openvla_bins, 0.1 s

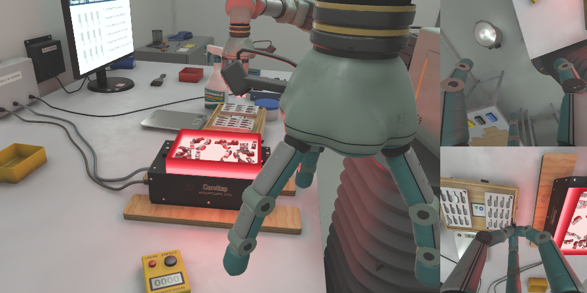R 51 -170 1012, -1 90 43, -57 35 -74, 0, tips 0 -7 147, 7 6 147, -6 3 146. L 86 69 294, -2 89 45, 5 -45 89, 142, tips 0 82 147, 71 -41 147, -71 -41 147. Base. Camera 517, 2 -89 -45

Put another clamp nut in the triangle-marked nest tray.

133 125 148 127 131 129 0 128 128 128 128 128 128 128 128 128 128 128 128 128 128 128 255 128 128 128 128 128 128 128 128 128 128 128 128
